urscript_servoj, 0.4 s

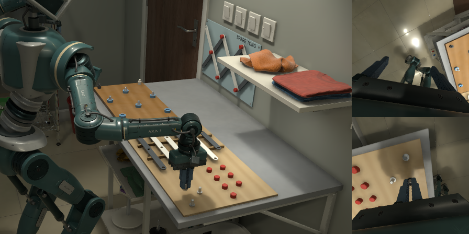R joints 113 130 -102 86 75 -94 72, 89 -698 53, 0 0 -100, -91 42 0, 8. L joints 116 81 -89 120 -72 111 -113, 330 358 253, 0 0 -100, 42 -91 0, 110. Torso joints 324. Base. Camera -916 -1443 862, 71 57 -42, 65 -76 7
servoj([1.9708, 2.2635, -1.7869, 1.4992, 1.3087, -1.6491, 1.2586]) # right
rq_move(235) # right
servoj([2.0238, 1.4112, -1.5513, 2.0942, -1.2635, 1.9327, -1.9643]) # left
rq_move(0) # left
set_torso([0.324])
set_base([0.000, 0.000, 0.0000])

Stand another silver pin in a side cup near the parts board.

servoj([1.9222, 2.2237, -1.7431, 1.7371, 1.3763, -1.7169, 1.5227]) # right
rq_move(254) # right
servoj([2.0238, 1.4104, -1.5511, 2.0944, -1.2631, 1.9328, -1.9634]) # left
